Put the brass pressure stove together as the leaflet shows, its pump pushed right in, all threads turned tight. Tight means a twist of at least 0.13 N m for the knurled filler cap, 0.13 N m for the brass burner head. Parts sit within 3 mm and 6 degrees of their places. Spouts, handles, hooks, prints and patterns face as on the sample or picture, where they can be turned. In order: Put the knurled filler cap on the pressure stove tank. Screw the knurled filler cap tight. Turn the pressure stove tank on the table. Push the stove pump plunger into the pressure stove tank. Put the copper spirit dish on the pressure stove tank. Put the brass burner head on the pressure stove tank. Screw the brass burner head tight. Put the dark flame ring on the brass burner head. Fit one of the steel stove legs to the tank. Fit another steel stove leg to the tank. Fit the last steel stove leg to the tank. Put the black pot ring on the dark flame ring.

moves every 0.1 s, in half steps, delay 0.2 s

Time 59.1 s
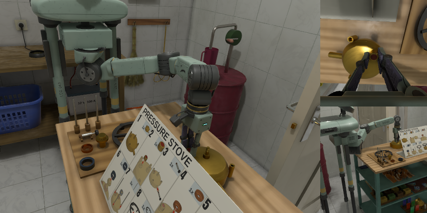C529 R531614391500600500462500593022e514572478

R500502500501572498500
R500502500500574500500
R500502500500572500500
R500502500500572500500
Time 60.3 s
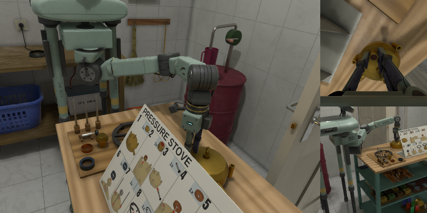C529 R531614391500600499549500587022e514574478

R500504500500518500500
R500508500500524500500
R500508500500526500500
R500510500500528500500
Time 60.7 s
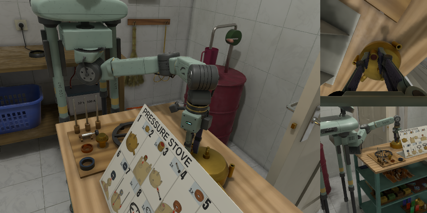C529 R531614391500600499557501582022e514574478

R500510500502528501500
R500510500502526501500
R500510500500522500500
R500508500500514500500
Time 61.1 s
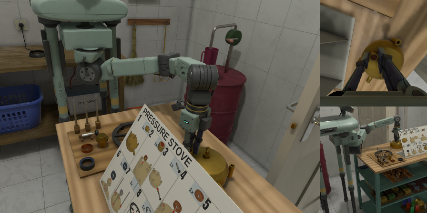C529 R531614391500600499571500570022e514574478

hold
R501508498
hold
R501508498500504500500
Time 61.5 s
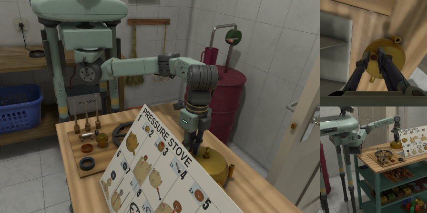C529 R531615391500600499575500566022e514575478

R501508498500510500500
R500508500500516500500
hold
hold
hold
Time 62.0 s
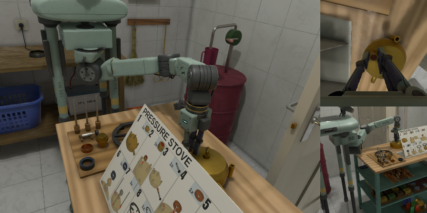C529 R531615391500600499579500561022e514575478

R501504498
R501500498
hold
hold
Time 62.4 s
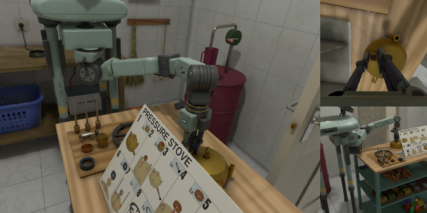C529 R531615391500600499580500560022e514575478

R500500500500500500510
hold
hold
hold
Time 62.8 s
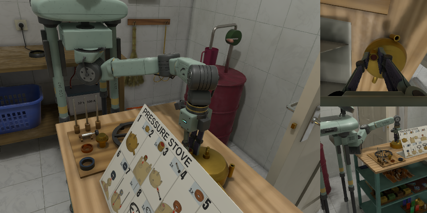C529 R531615391500600499580500560026e514575478

hold
hold
R500500500500482500500
R500500500500448500500
R500500500500418500500
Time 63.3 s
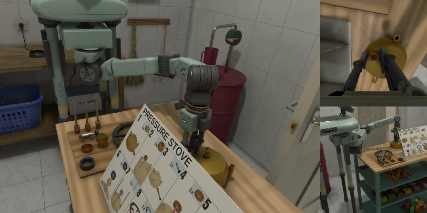C529 R531615391500600499579500561032e514575478

R500500500500402500500
R500500500500394500500
R500500500499394502500
R500500500499394502500
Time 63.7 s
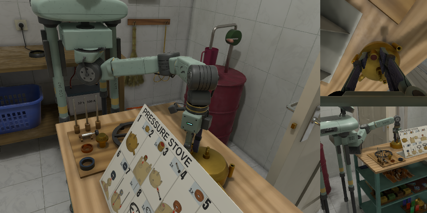C529 R531615391501600500530500595032e514573478

R502500501500392500500
R500500500500390500500
R500500500499392502500
R500500500499396502500
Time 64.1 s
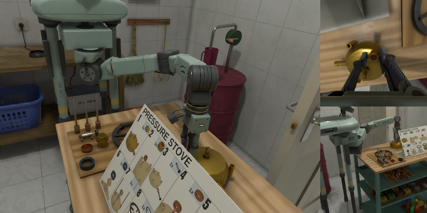C529 R531615391500600500455500589032e513570478

R500500500500406500500
R500500500500430500500
R500500500500468500500
R502500501500492500500
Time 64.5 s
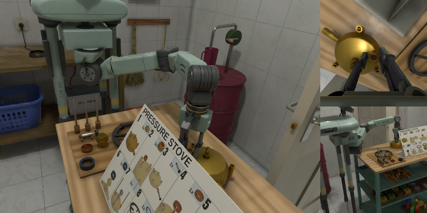C529 R531615391500600500407500537032e513568479

R500500500
hold
R500500500500500500468
hold
hold
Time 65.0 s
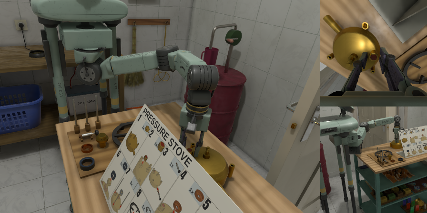C529 R531615391500600500404500529032e513568479

hold
hold
hold
hold
hold
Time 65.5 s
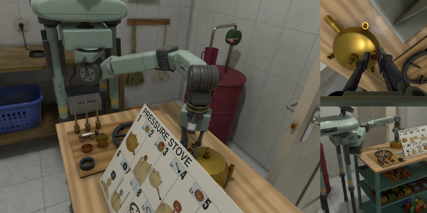C529 R531615391500600500404500529023e513568479

hold
hold
R500500500500516500500
R500500500500542500500
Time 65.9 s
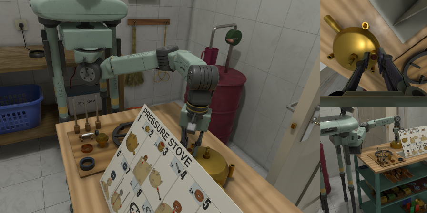C529 R531615391500600500404500529022e513568479

R500500500500494500500
hold
hold
hold
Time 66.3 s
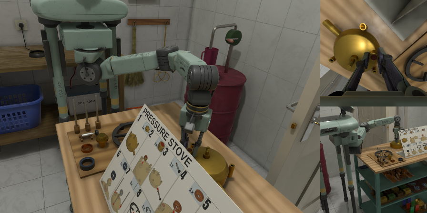C529 R531615391500600500405500531022e513568479

hold
R500502500500508500500
R500504500500518500500
R500506500500524500500
R500508500500526500500
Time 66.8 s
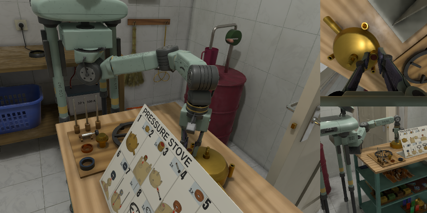C529 R531615391500600499406500534022e513568479

R500508500500528500500
R500508500500528500500
R500508500500526500500
R500508500502522501500
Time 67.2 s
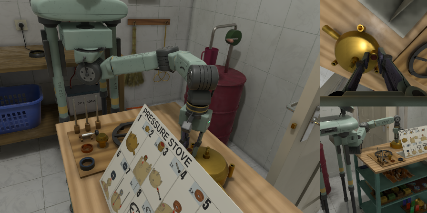C529 R531615391500600499414501550022e513569479

R500508500502516501500
hold
hold
R502504501
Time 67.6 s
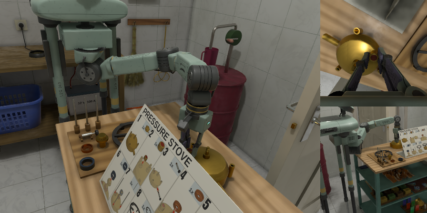C529 R531615391500600499421500561022e513569478

R502500501
hold
hold
R502500501500502500514
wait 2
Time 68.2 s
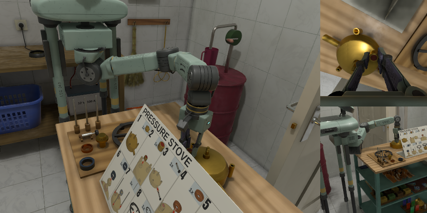C529 R531615391500600499421500561023e513569478

R498500499500500500500
hold
hold
R502486501
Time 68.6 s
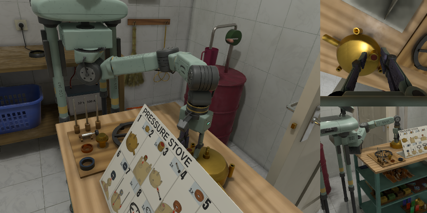C529 R531615391500600499421500561036e513569479

R502460501
R513440500500498500500
R538432498500496500500
R555448495
